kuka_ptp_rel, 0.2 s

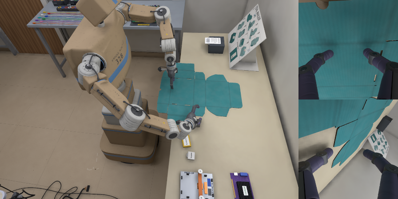R joints 72 38 -111 56 3 39 44, 565 -205 845, 37 80 -47, -25 57 78, 58, tips 0 -38 146, 0 37 147. L joints 94 -7 -111 77 -69 3 85, 393 34 830, 7 0 -100, 1 100 0, 58, tips 0 37 146, 0 -37 147. Torso joints 486. Base. Camera 471 -892 1822, -17 61 -78, 98 16 -9

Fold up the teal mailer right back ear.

R: GRIP(58.0)
L: PTP_REL {A1 -1.36, A2 -1.04, A3 -0.91, A4 -1.55, A5 0.48, A6 -0.64, A7 -0.26}
